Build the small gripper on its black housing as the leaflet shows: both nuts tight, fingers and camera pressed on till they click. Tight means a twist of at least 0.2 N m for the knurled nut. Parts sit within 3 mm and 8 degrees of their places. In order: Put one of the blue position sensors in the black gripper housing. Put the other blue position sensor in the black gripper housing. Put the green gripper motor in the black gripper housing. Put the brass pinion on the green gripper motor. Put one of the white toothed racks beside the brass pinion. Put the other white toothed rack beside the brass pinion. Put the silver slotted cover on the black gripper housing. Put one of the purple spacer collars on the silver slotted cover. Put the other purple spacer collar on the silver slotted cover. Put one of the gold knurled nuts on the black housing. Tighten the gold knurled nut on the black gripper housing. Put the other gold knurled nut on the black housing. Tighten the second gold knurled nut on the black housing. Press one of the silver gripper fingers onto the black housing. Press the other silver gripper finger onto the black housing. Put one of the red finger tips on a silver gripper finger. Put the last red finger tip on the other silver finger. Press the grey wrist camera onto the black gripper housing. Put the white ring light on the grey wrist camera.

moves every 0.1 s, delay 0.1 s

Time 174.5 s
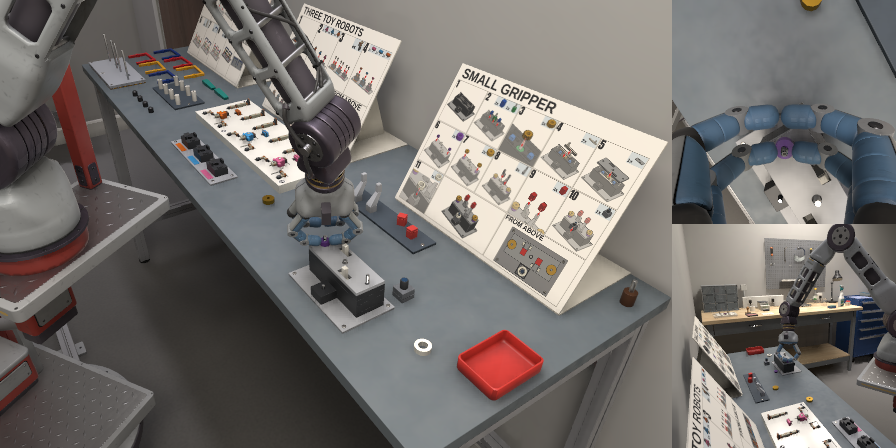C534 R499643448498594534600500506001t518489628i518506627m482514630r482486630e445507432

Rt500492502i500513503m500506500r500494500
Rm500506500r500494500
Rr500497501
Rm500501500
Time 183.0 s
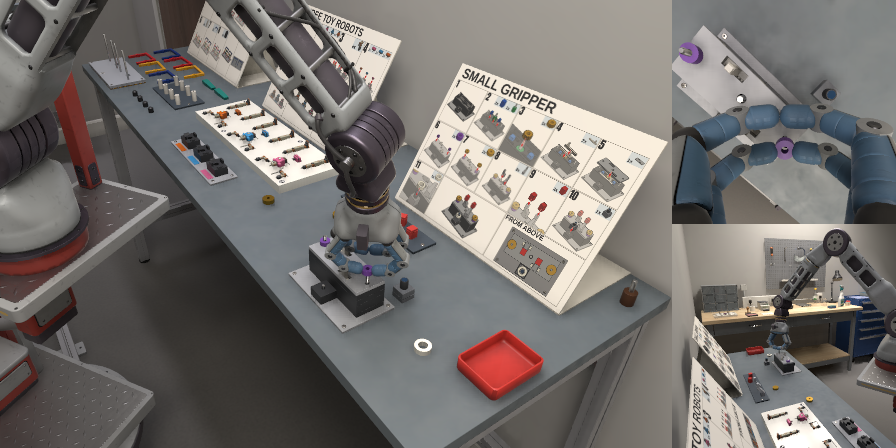C534 R517639422506596527598499480000t518489628i518505627m482514630r482486630e448511421

hold
hold
R499501500
R499505500
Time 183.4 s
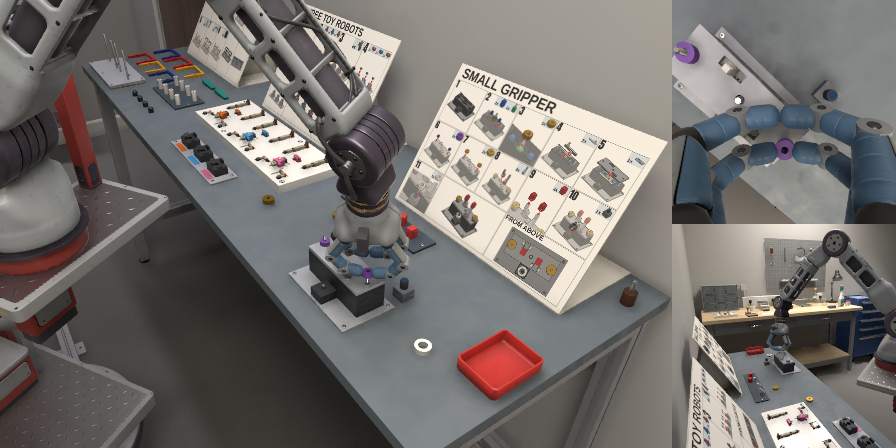C534 R517640422506596527598499480000t518489628i518505627m482514630r482486630e449511421

R500509500
R500508500
hold
R500500500500501500500
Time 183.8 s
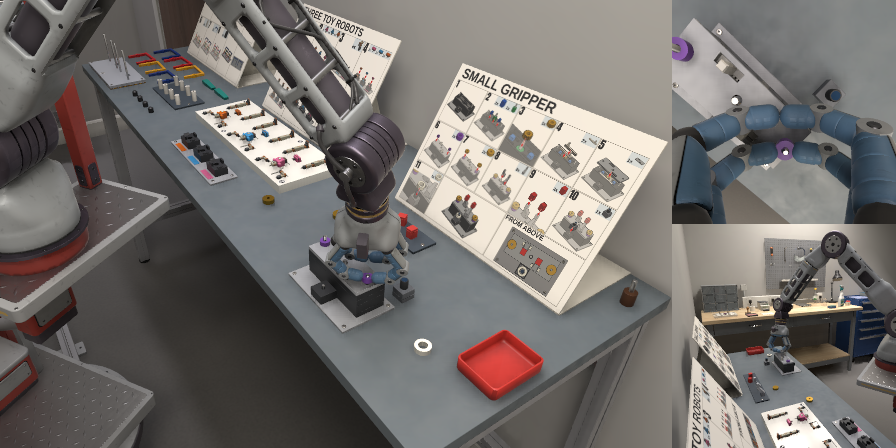C534 R517642422506596527598499480000t518489628i518505627m482514630r482486630e450512421

hold
hold
hold
Rt500498500i500504501m500496498r500504498
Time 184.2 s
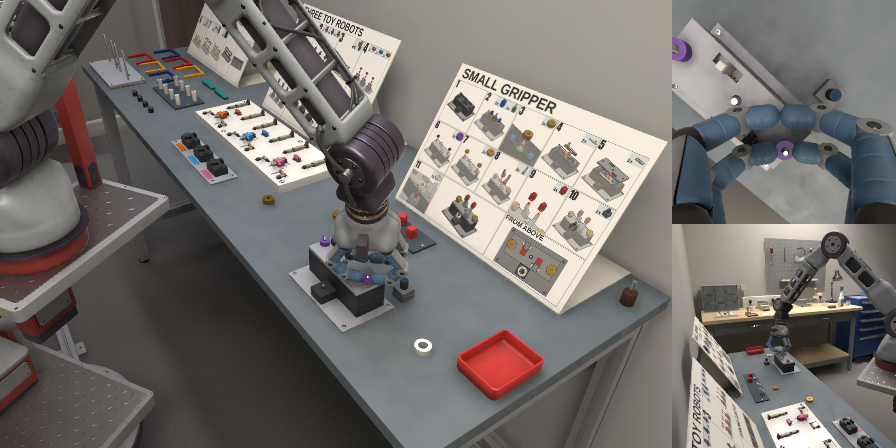C534 R517642422506596526598499479000t518489628i518505627m482514630r482486630e450512421

Rt500494502i500510503m500501500r500498500
Rt500491502i500514503m500505501r500494501
Rt500493502i500511503m500505501r500494501
Rm500505501r500495501
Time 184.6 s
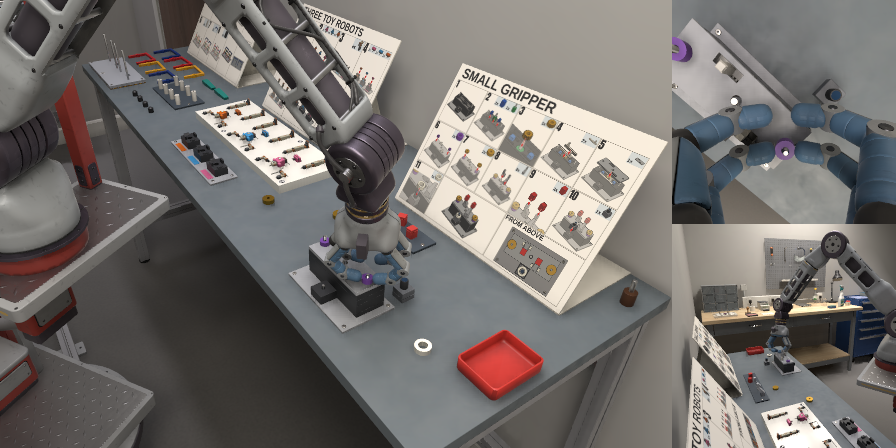C534 R517642422506596527598499479017t518482630i518516630m482517630r482483630e450512421

Rm500502500
Ri500501500r500499500
R500499500
R500494500
R500489500
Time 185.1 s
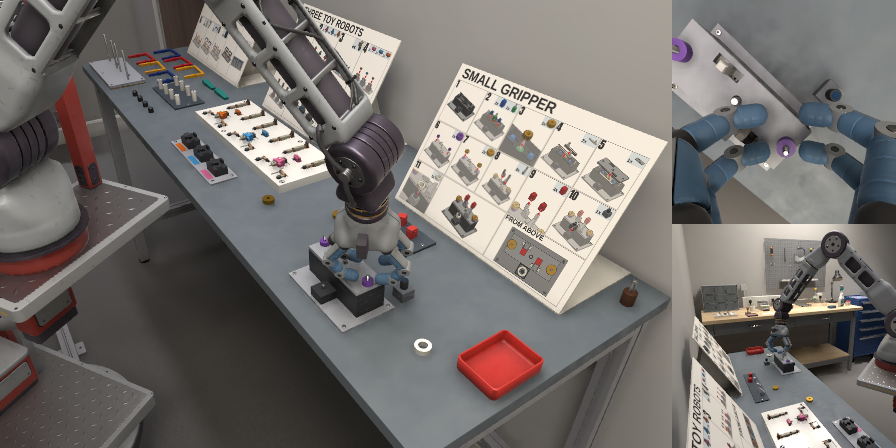C534 R517642422506596526598499479024t518480631i518520631m482520630r482480631e450512421

R500486500
R499487500
R500491500
R500496500
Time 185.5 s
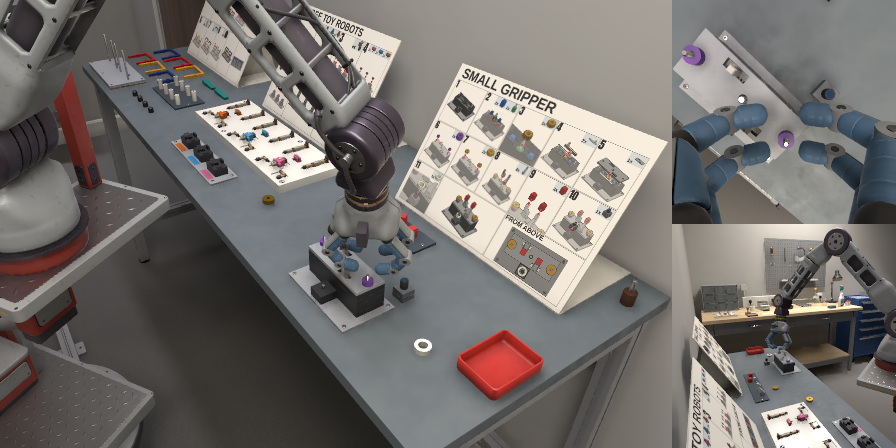C534 R517637422506596526598499479024t518480631i518520631m482520630r482480631e447510422

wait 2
Rt500498502i500502502m500502502r500498502
Rt500487511i500513511m500513511r500487511
Rt500472516i500533517m500533517r500467517
Rt500455513i500542514m500541514r500459514
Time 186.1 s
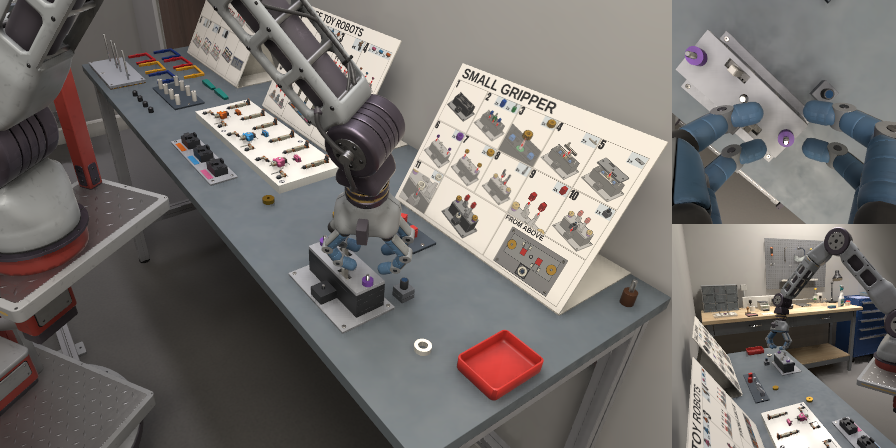C534 R517636422506596526598499479039t518472638i518528638m482528638r482472638e447509422

Ri500536505m500536505r500465505
Rt500475499i500524499m500524499r500476499
hold
hold
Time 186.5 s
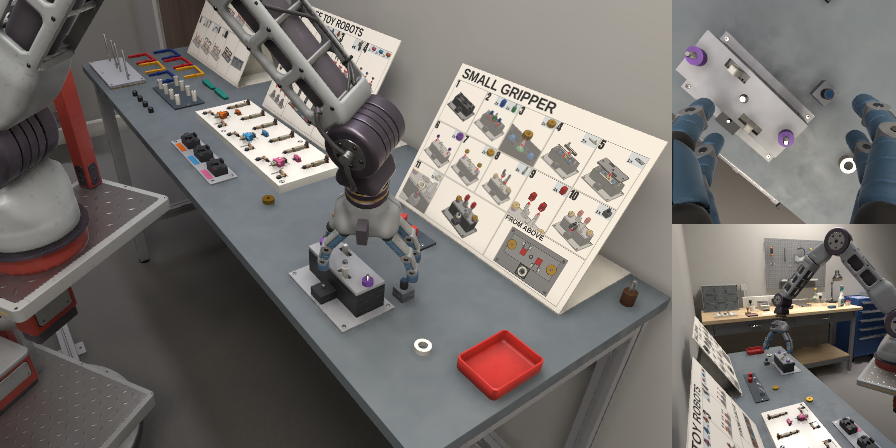C534 R517636422506596527598499479126t518429647i518571647m482571647r482429647e447509422

hold
R499494504499496500500t500508500i500497500m500496500r500504500
R498488511499491500500t500512500i500493500m500492500r500508500
R496487525497481500500t500512500i500490500m500490500r500510500
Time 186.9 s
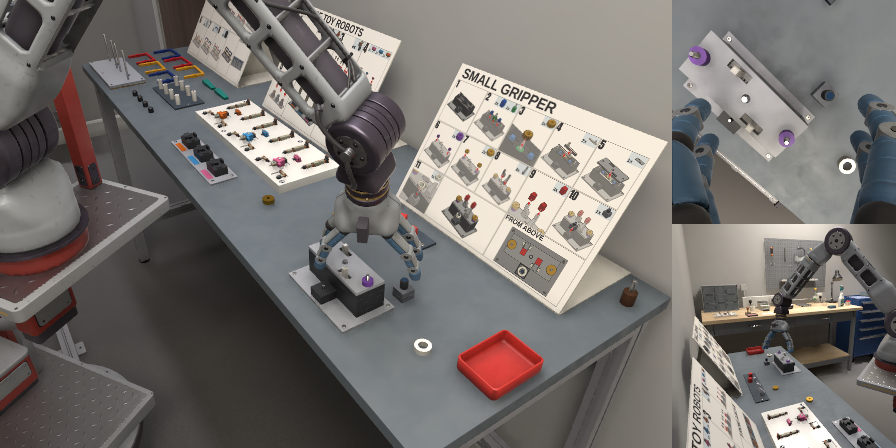C534 R516635423505596526598499483124t518431647i518572647m482571647r482429647e446509422

R494493538495471501500t500508500i500490500m500490500r500510500
R491497551494461500500t500506500i500490500m500490500r500510500
R489500557494454499500t500504500i500490500m500490500r500510500
R488501559493451497500t500504500i500490500m500489500r500511500
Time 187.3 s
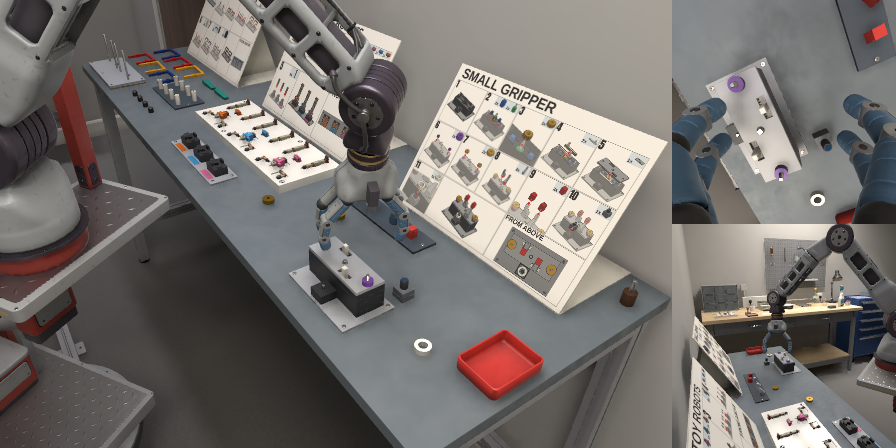C534 R513632440495598520596499527100t518443647i518559647m482558647r482442647e446507431

R489501559494451496500t500505500i500490500m500489500r500511500
R489501558495451495500t500507500i500489500m500489500r500511500
R489502557496451495500t500507500i500489500m500489500r500511500
R490504555496452494500t500508500i500489500m500489500r500511500
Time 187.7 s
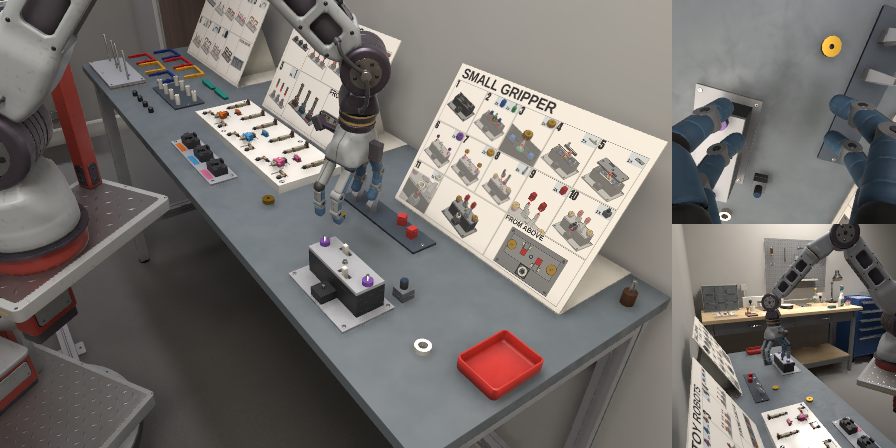C534 R508633463492600506556500583080t518450647i518546647m482545647r482455647e444506447

R492508551498455493500t500508500i500489500m500488500r500511500
R494519539499464495500t500508500i500489500m500488500r500512500
R496530526500476497500t500508500i500489500m500488500r500512500
R499533513500488498500t500509500i500488500m500488500r500512500
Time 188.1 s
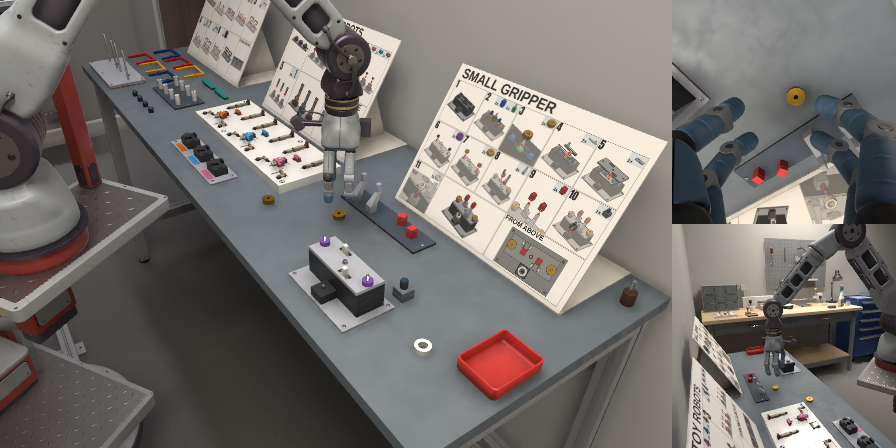C534 R505638482498600499502501600058t518459647i518533647m482531647r482468647e442507459

R499526505501496499500t500510500i500488500m500494500r500507500
R500514500t500511500i500494500m500494500r500506500
Rt500511500i500495500m500496500r500505500
R500500500t500506500
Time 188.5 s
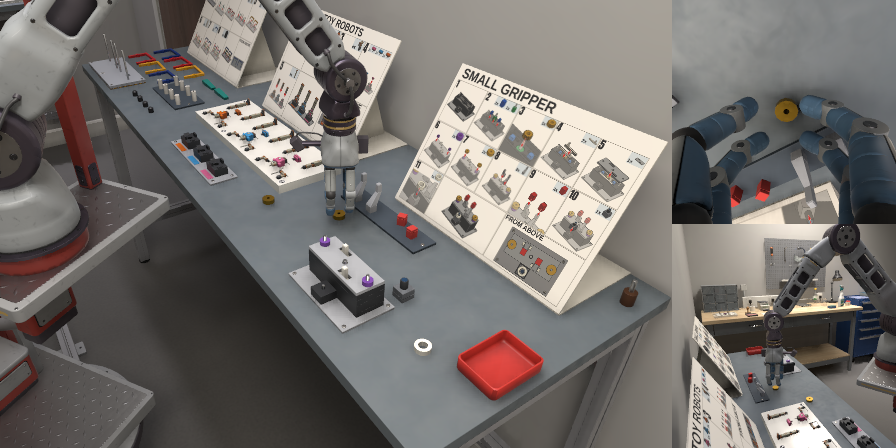C534 R505647484500600500495500600034t518472647i518522647m482522647r482478647e447512463

Rt500506500
Rt500504499i500494498m500495498r500505498
Rt500502500i500499500m500499500r500500499
R500501500t500502500r500499500
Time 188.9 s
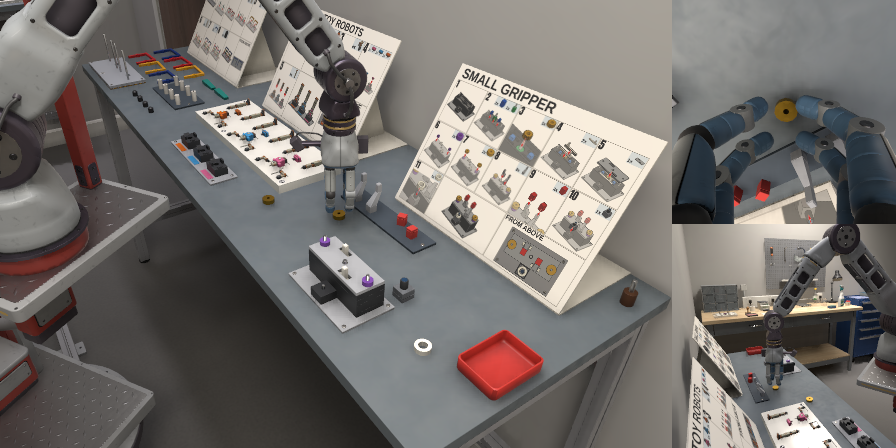C534 R505647484500600500495500600022t518480647i518517646m482518646r482483646e447512463

R501507501i500502500
R501514503499500499500m500501500
R501519503
R500518502
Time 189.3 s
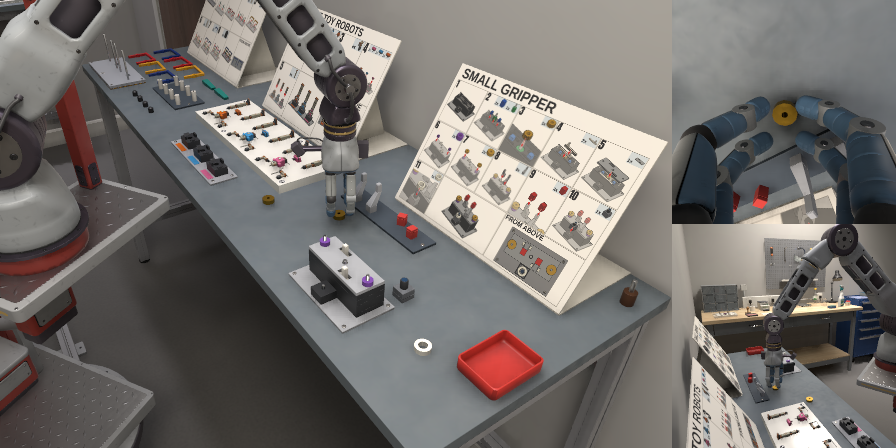C534 R506651485500600499495501600022t518481647i518519646m482519647r482481647e449513464

R501512500
hold
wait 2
Rt500504500i500497500m500497500r500503500
Rt500506500i500496500m500495500r500505500
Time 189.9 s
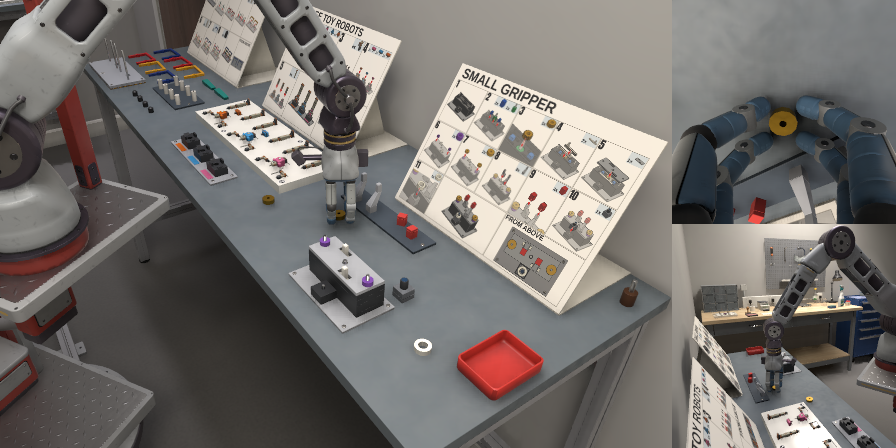C534 R506655485501600499495501600022t518481647i518519646m482519647r482481647e451516465

Ri500496500m500495500r500505500
Rt500506500i500496500m500495500r500505500
Rt500505500i500496500m500495500r500505500
Rt500506500i500496500m500495500r500505500
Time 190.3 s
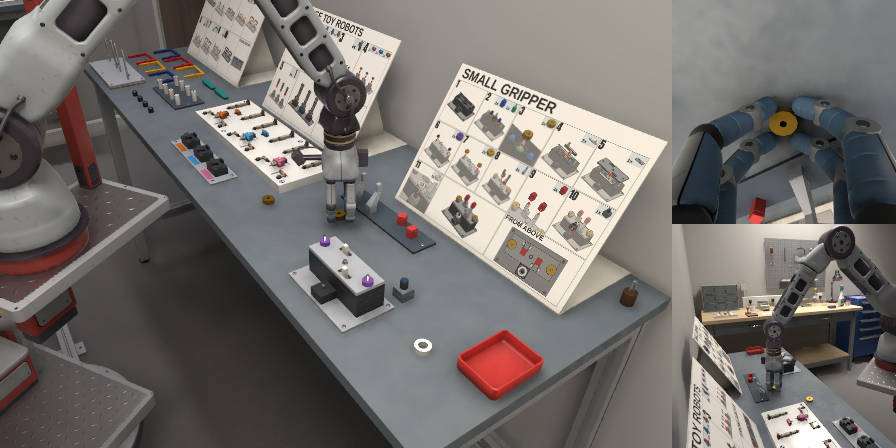C534 R506655485501600499495501600011t518487647i518515646m482514647r482486647e451516465

Rt500506500i500496500m500495500r500505500
Rt500505500i500495500m500495500r500505500
R500499500t500501500i500495500m500495500r500505500
R500498500t500503498i500497498m500496498r500503498
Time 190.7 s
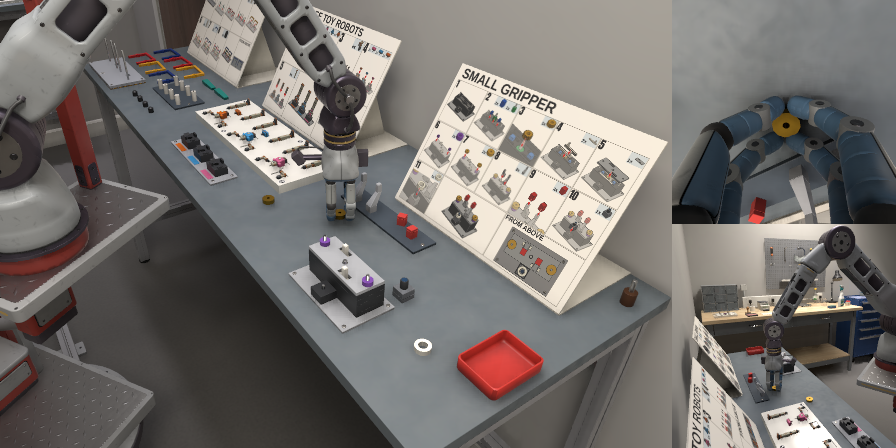C534 R506654485501600499495501600001t518494647i518511647m482509647r482492647e451516465

R500495500t500506497i500493496m500492496r500507496
R500489500t500510495i500489494m500488493r500512493
R500484500i500489495
R500483500t500508496m500488494
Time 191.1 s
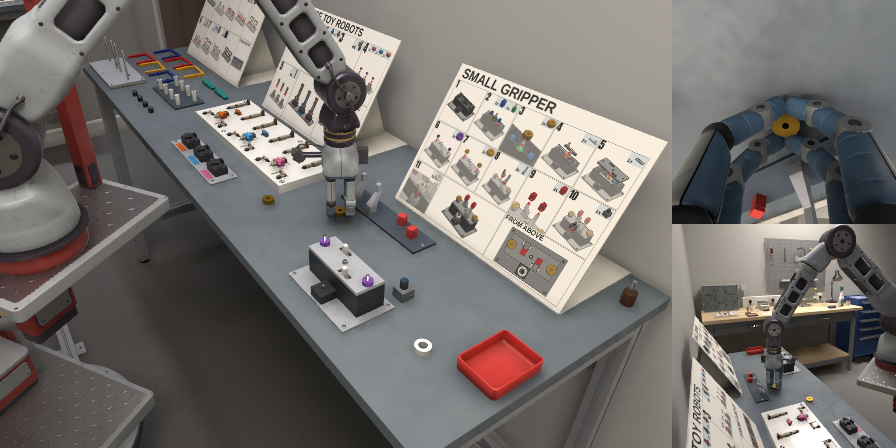C534 R506652485500600499495501600000t519496646i518508645m482506646r482494646e450515464

R500487500r500511495
hold
R500498500
hold
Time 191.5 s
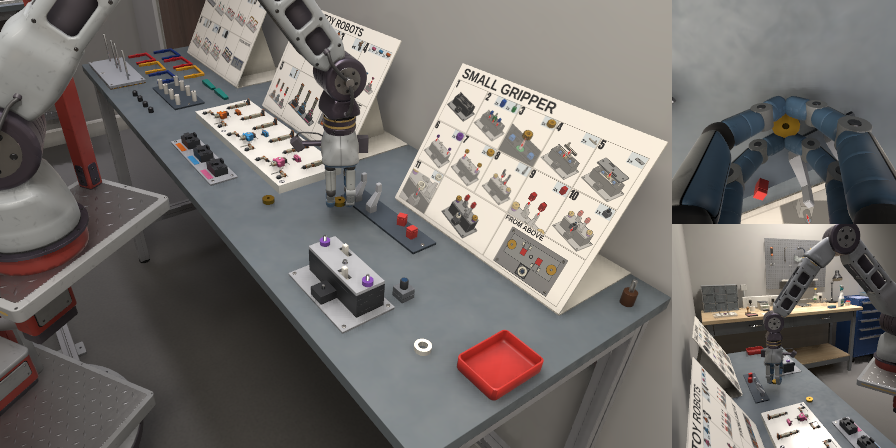C534 R506647485501600499495501600000t519496646i518508645m482506646r482494645e447512463

hold
R499497494500494500500
R498494486500487500500
R496489473501476500500
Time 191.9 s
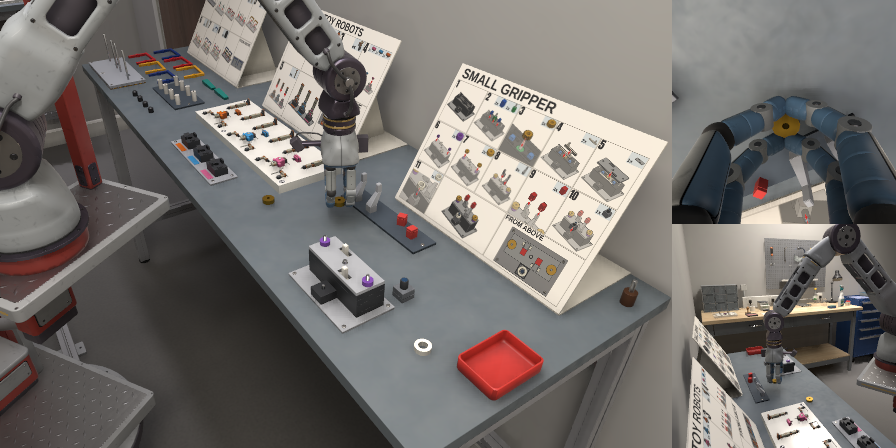C534 R505646483501600499490501599000t519496646i518508645m482506646r482494645e447512463

R495485464501468501500
R493480456500461501500
R493479453500457500500
R492479450500454500500
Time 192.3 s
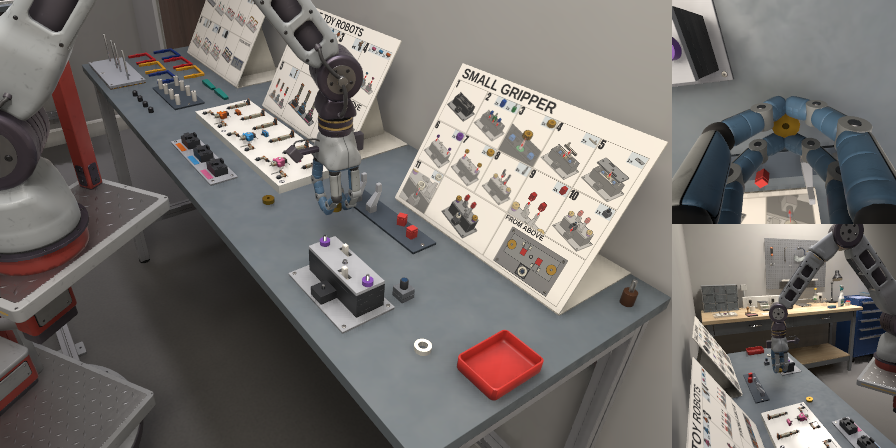C534 R503640468500600500446500584000t519496646i518508645m482506646r482494645e443507455

R493479450500454500500
R493481453499457501500
R494485459499463501500
R495498473500474501500
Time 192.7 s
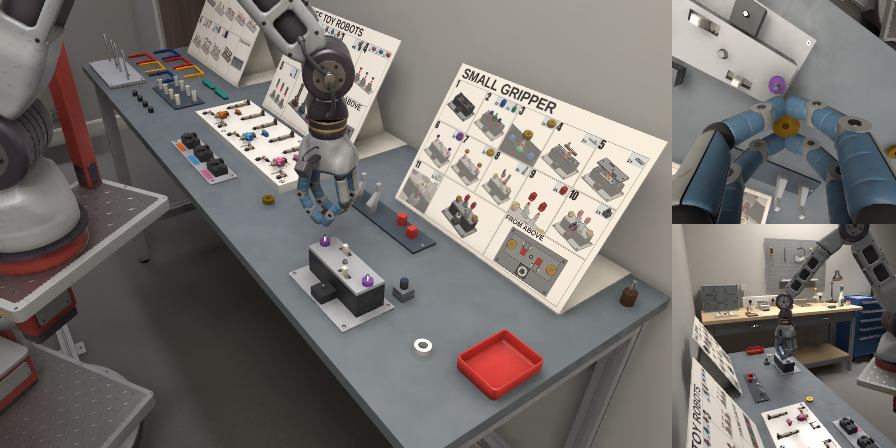C534 R500632448500600500407499538000t519496646i518508645m482506646r482494645e436500444

R498508486500486500500
R500510496
R500504499
hold
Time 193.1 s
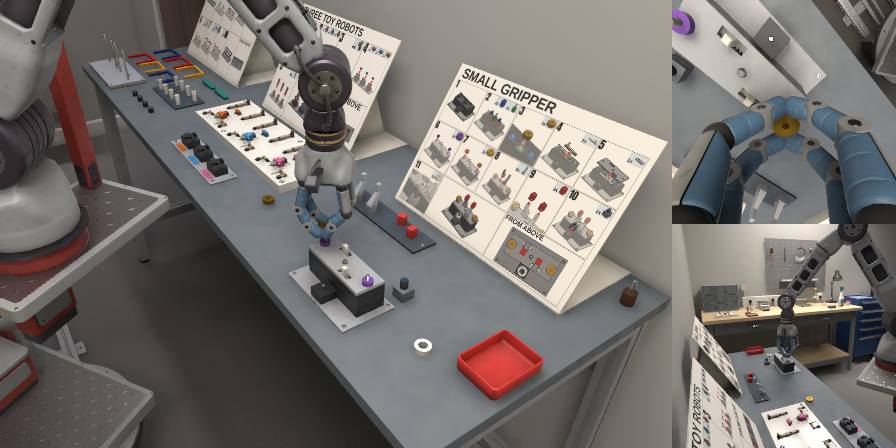C534 R500634443499600500402499520000t519496646i518508645m482506646r482494645e436500440

R500500500
R500501500
R500504502
R500507503500500499500
R500508503
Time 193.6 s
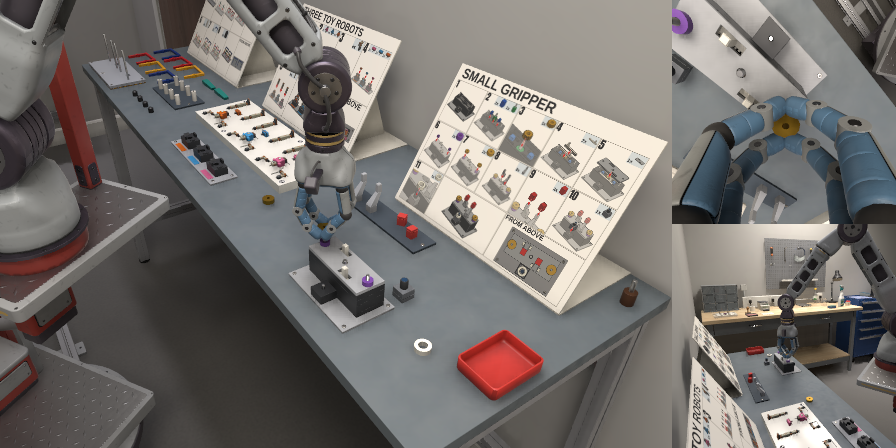C534 R500635443499600500402499520000t519496646i518508645m482506646r482494645e437501440

R500507501
hold
hold
R500500500
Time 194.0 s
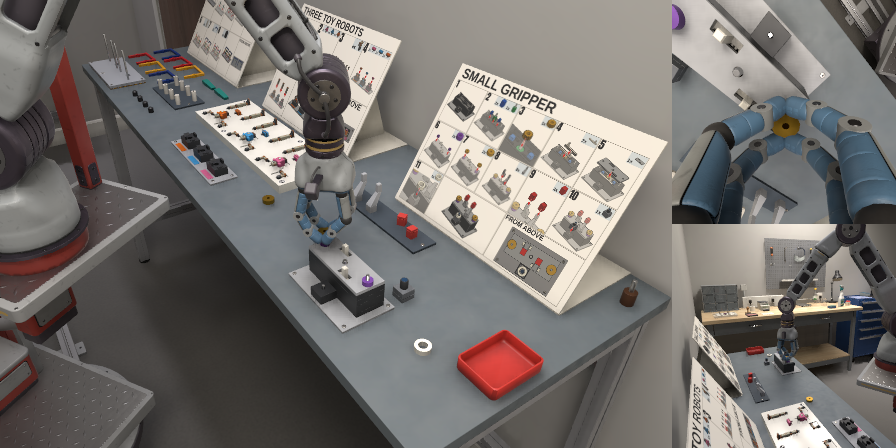C534 R500637444500600500402500520000t519496646i518508645m482506646r482494645e438502441

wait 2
R500502500
R500504500500503500500
R500503500500521500500t500507497i500491497m500491496r500509496
R500501500500541500500t500506498i500493497m500492497r500508497
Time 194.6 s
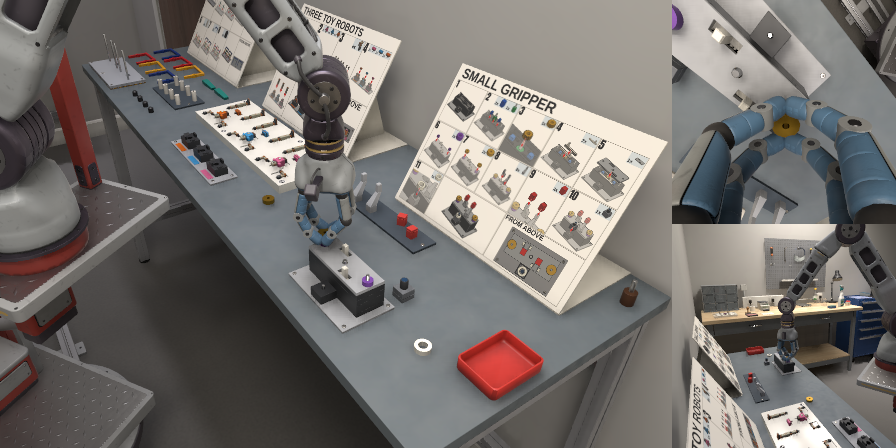C534 R500638444500600500402500522000t519496646i518508645m482506646r482494645e439502441

R500501500500553501500t500507497i500491497m500491496r500509496
R500501501500555501500i500490496m500489495r500511495
R500501501500556500500t499508496
R500501501500556500500t499509496i500489495m500488495r500512495
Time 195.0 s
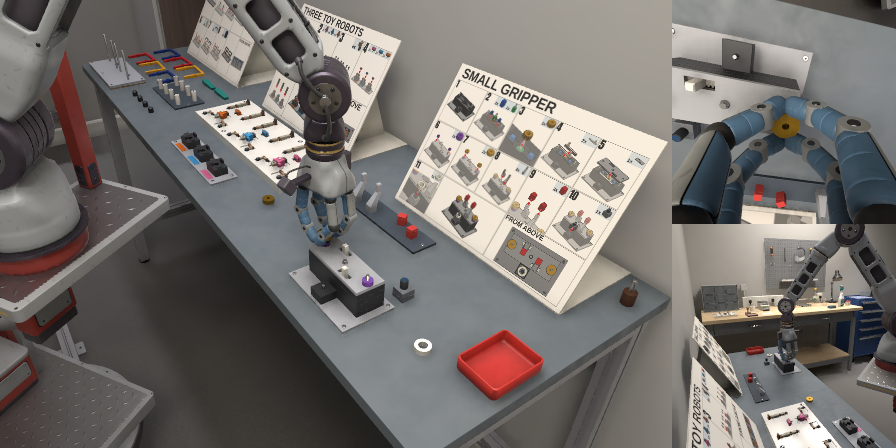C534 R500638443499600500436499577000t519496646i518507645m482506646r482494646e439502441

R501501501500555500500
R501500501500555500500
R501500501500555500500m500488494
R501500500500556500500
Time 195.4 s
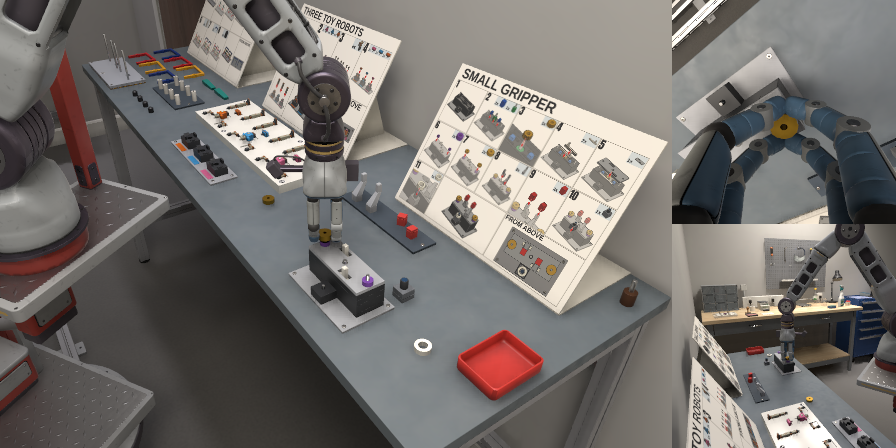C534 R499638444500600500508500600000t519496646i518507645m482506646r482495646e439502441

R501500500500556500500
R501500500500555500500
R501500501500555500500
R501500501500555500500
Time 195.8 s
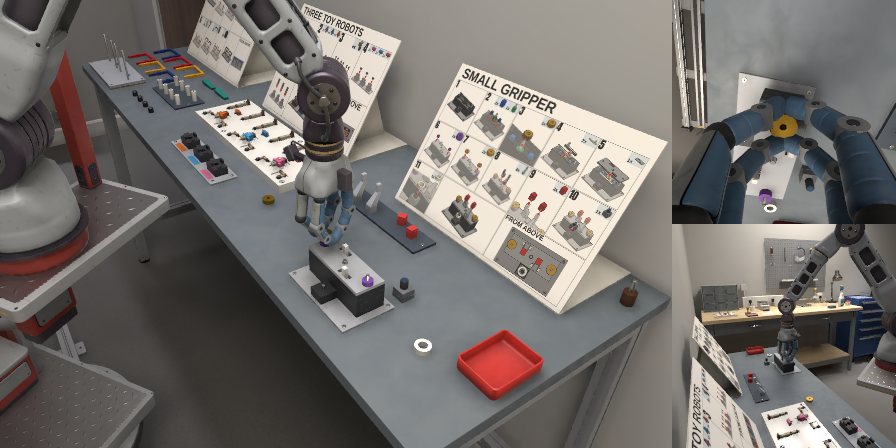C534 R499638444500600501576500565000t519496646i518507645m482503645r482497645e439502441

R501500500500555500500
R501500500500555500500m500491496
R501500501499556500500
R501500501499556500500
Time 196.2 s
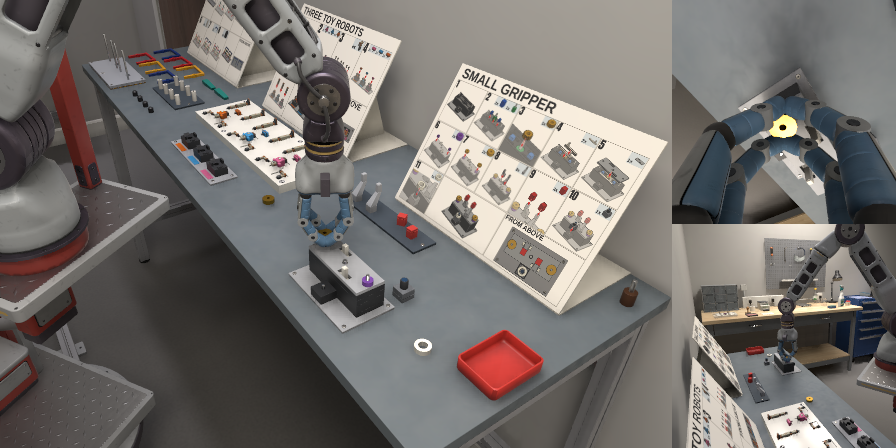C534 R499638444500600501600500494000t519496646i518507645m482503645r482497645e439502441

R501500501500555500500
R501500501500555500500
R501500501500556500500
R501500501500556500500
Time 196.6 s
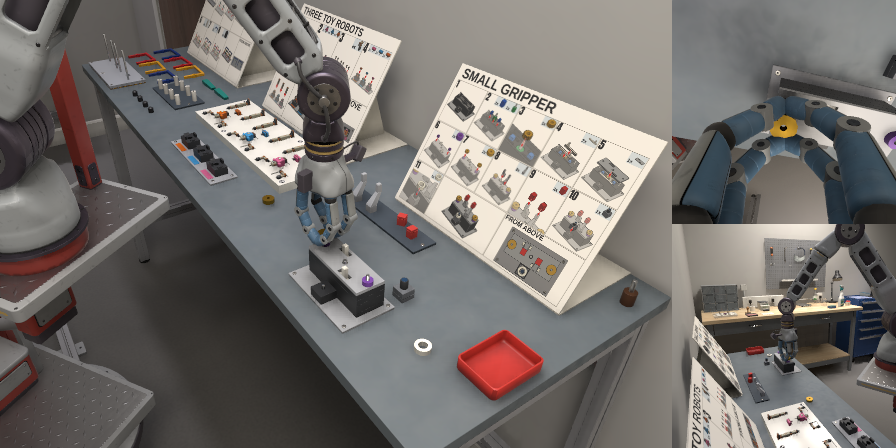C534 R499638444500600500567501425000t519496646i518507645m482504645r482497645e439502441

R502500501500555499500
R502500500500555500500m500489495
R502500500500555500500
R502501500500556500500
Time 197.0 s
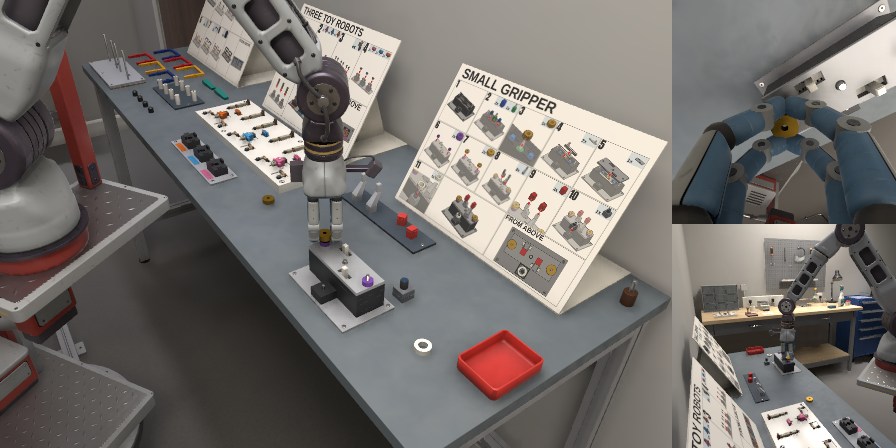C534 R499638444500600501495501400000t518496646i518507645m482505646r482498645e439502441

R501500501499555500500
R501500500499555500500
R501500500500555500500
R501501500500552500500
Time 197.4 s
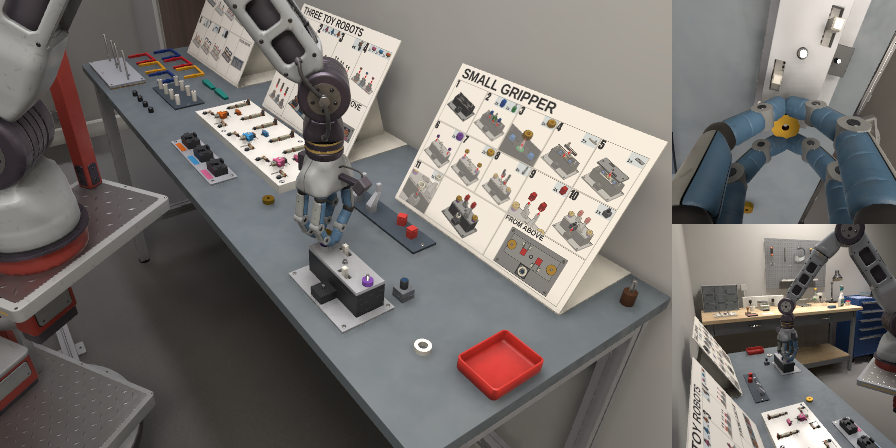C534 R499638444500600500426500432000t518496646i518507645m482506646r482497645e439502441

R501501500500534500500
R500500500500514500500
hold
Rt500508496i500491496m500488494r500508496
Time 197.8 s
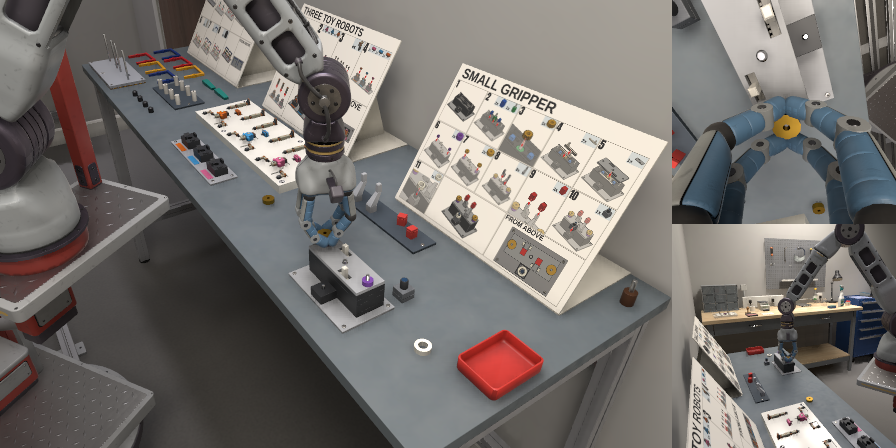C534 R500638444500600501403500476000t518496646i518507645m482507647r482496645e439502441

hold
R499500500499500500500t500503498i500494498m500492496r500504498
R497500501499497500500t500496500i500501500m500500499r500496500
R497500501500479500500t500491500i500506501m500506500r500491501
R499500500500458501500t500492500m500507500r500491501
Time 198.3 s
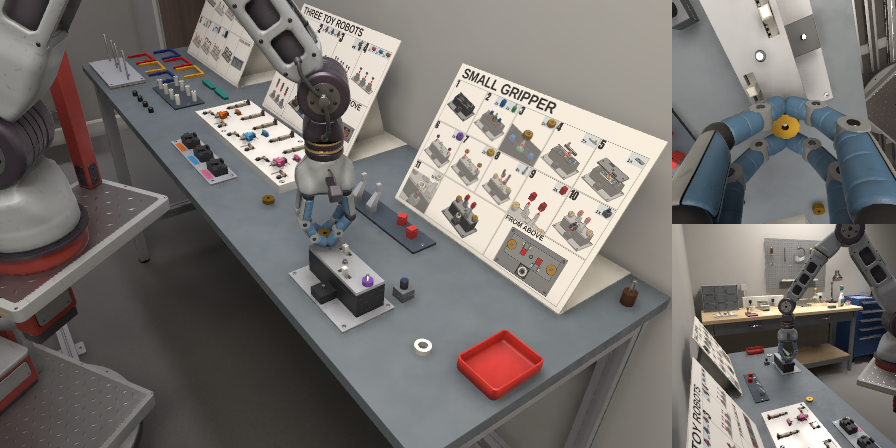C534 R499638444500600500403500474000t519494646i518507646m482507646r482495645e439502441

R500500500500447500500t499493500i500507501
R500500500500445500500t500497500i500503500m500503500
R500499500500445500500t500499500i500501500
R501500500500445500500
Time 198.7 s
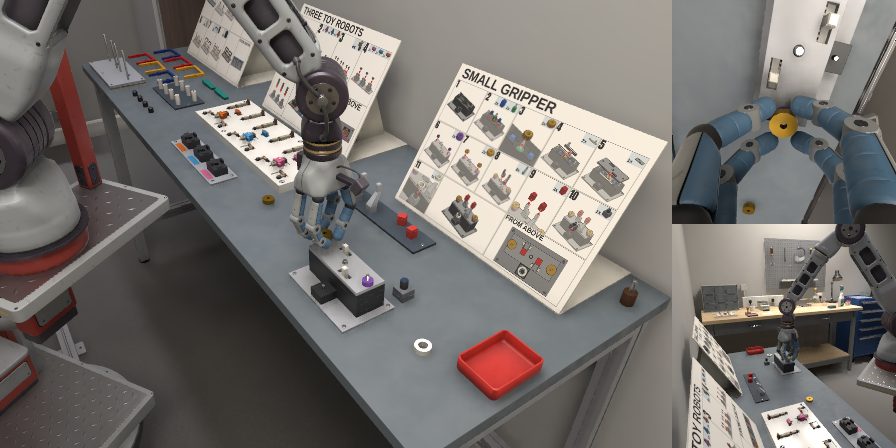C534 R499638444500600500439500421013t518485646i518514647m482514646r482486646e439502441

R500500500501445500500t500501500
R500500500501445500500
R500500500500444500500
R500500500500444500500
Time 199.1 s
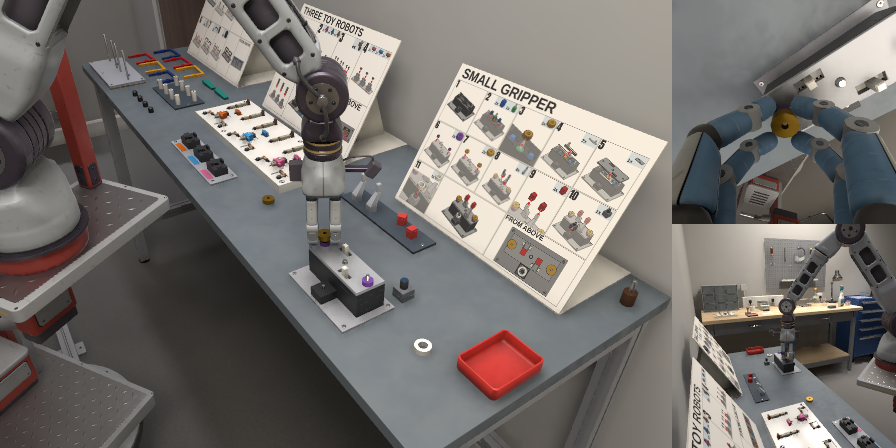C534 R499638444500600500512500401012t519486646i518514646m482514646r482486646e439502441

R500500500500445500500
R500500500500445500500
R500500500500445500500
R500500500500445501500
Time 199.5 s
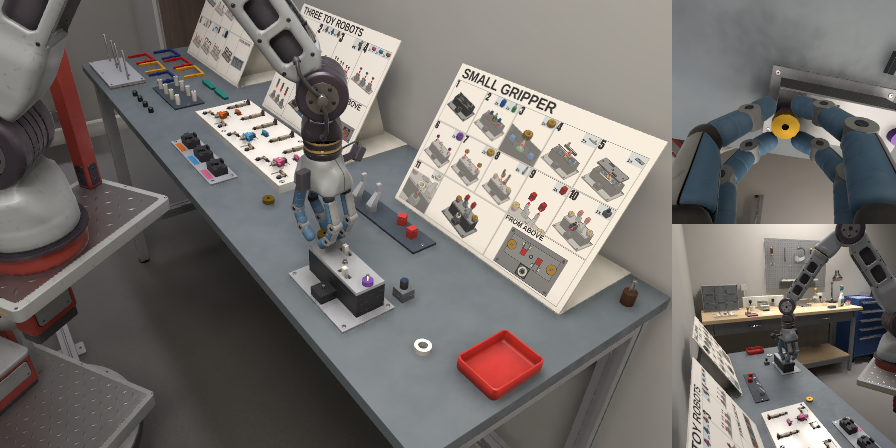C534 R499638444500600500578500438012t519486646i518514646m482514646r482486646e439502441

R500500500500445501500
R500500500501445500500
R500500500501445500500
R500500500500445500500
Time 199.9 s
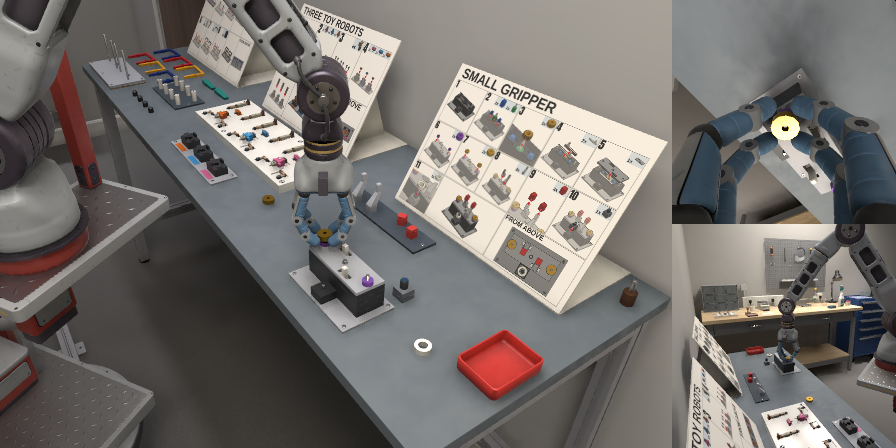C534 R499638444500600500599500510012t519486646i518514646m482514646r482486646e439502441

R500500500500444500500
R500500500500444500500
R500500500500445500500
R500500500500445500500
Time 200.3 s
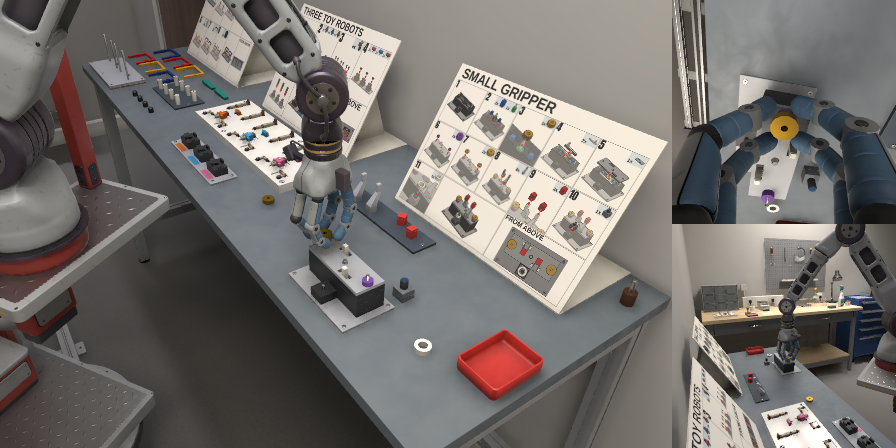C534 R499638444500600500563500577012t519486646i518514646m482514646r482486646e439502441

R500500500500445501500
R500500500500445501500
R500500500500445500500
R500500500501445500500
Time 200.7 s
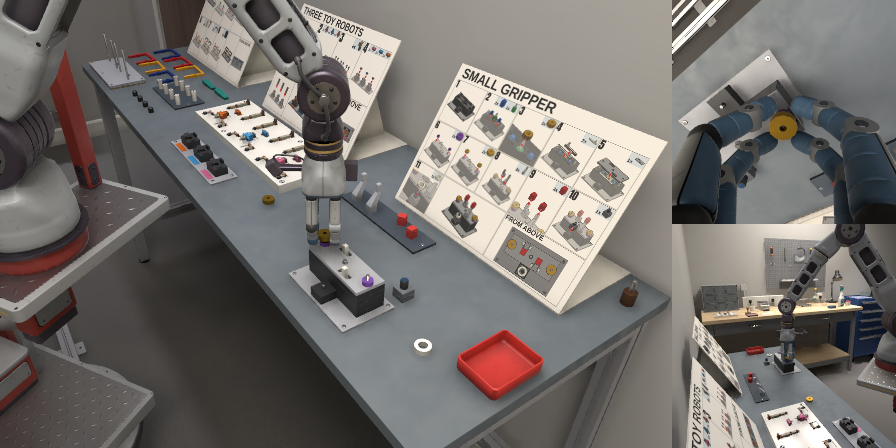C534 R499638444499600500491500600012t519486646i518514646m482514646r482486646e439502441

R500500500501445500500
R500500500500445500500
R500500500500444500500
R500500500500448500500
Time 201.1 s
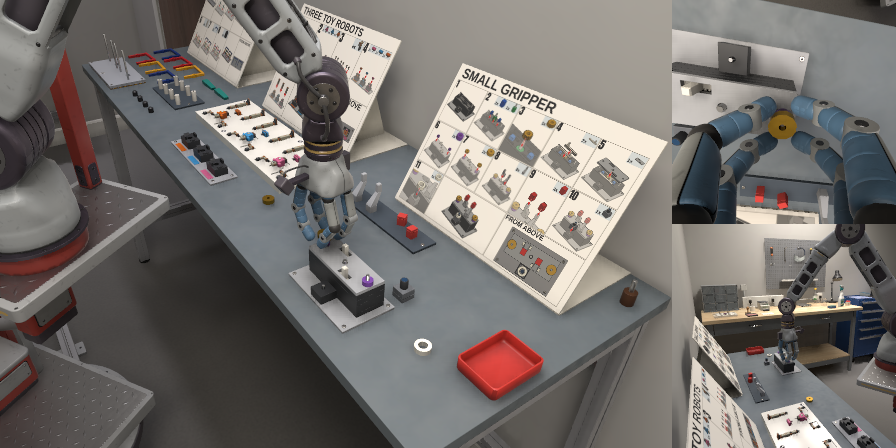C534 R499638444500600500424500565012t519486646i518514646m482514646r482486646e439502441

R500500500500466500500
hold
hold
hold
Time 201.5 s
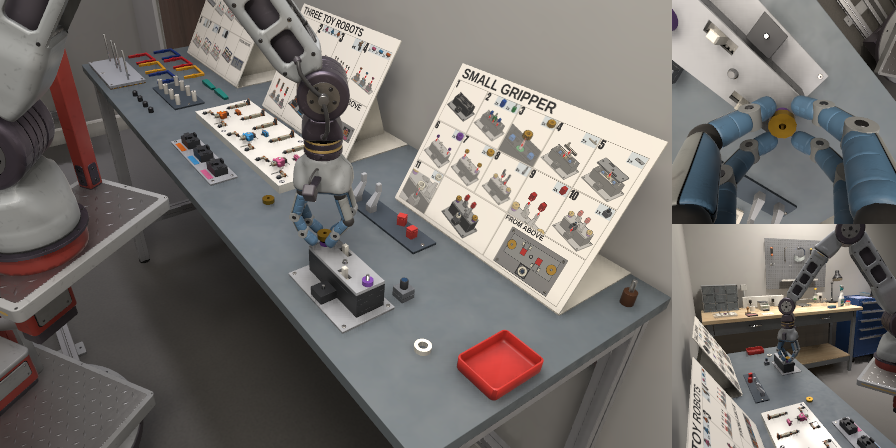C534 R499638444500600500402500521012t519486646i518514646m482514646r482486646e439502441

Rt500503500i500497500m500497500r500503500
Rt500504500i500495500m500496500r500505500
Rt500504500m500496500
Rt500504500i500495500m500495500r500505500
Rt500505500i500495500m500495500r500505500
Rt500505500i500495500m500495500r500505500
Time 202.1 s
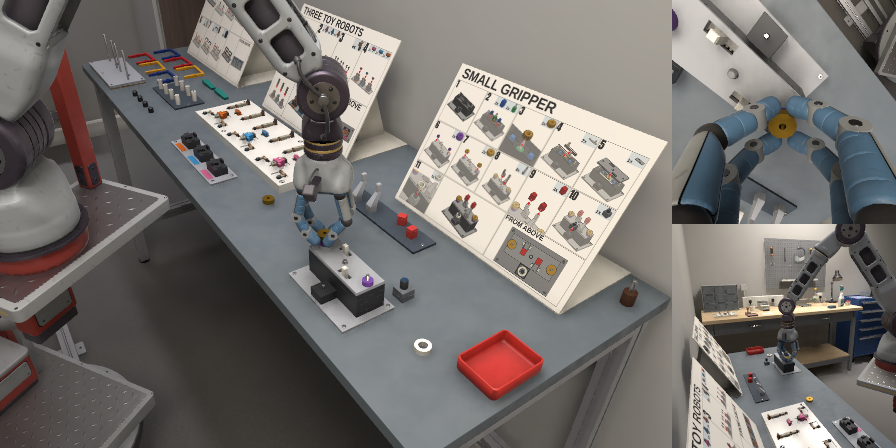C534 R499638444500600500402500521003t519491646i518509647m482510646r482491647e439502441

R500500500500512500500t500501499i500498499m500499499r500502499
R500500500500534500500t500505498i500492497m500493497r500508497
R500500500500552500500
R500500500500558500500t500506498m500492497
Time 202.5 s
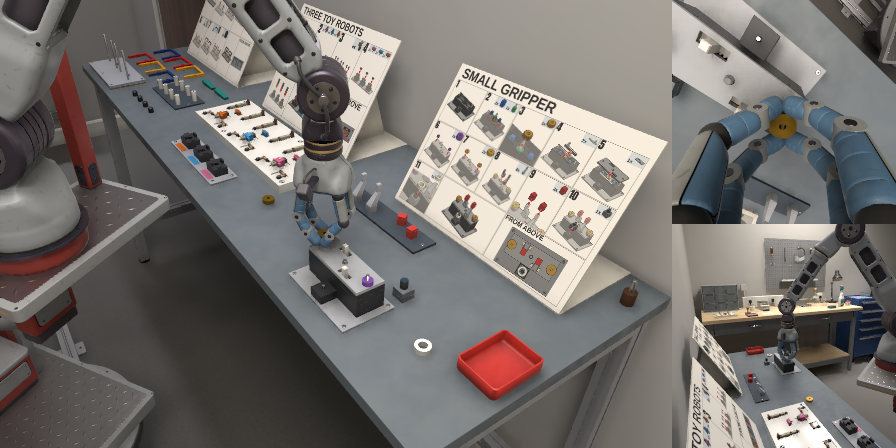C534 R499638444500600500408500540000t519493647i518506646m482507646r482494646e439502441

R500500500500559500500t500507498i500492497m500491497r500508497
R500500500500559500500t500508497i500491496m500490496r500509496
R500500500500559500500t500508496i500489495m500489495r500511495
R499500500499559500500t500509495i500488494m500487494r500512494
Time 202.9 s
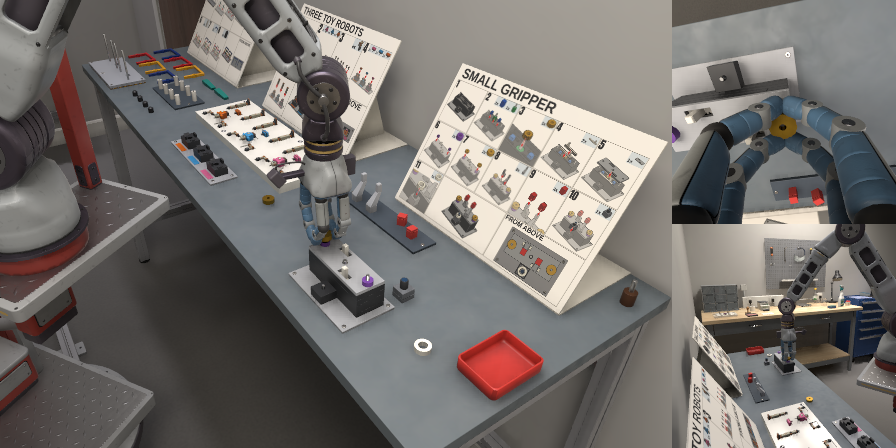C534 R499638444500600500467500594000t519494647i518505647m482507646r482495646e439502441

R499500500499559500500t500510495i500487493m500486493r500513493
R499500500500559500500
R499500500500559500500
R499500500500559500500m500486494
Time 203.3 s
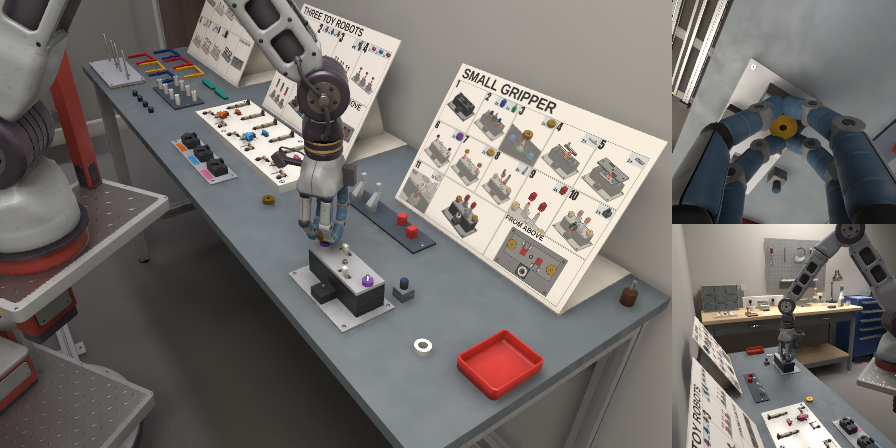C534 R499638444500600500547500588000t519494646i518505646m482507646r482495646e439502441

R499500500500559500500r500512494
R499500500500560500500
R499500500500560500500
R499500501500559500500
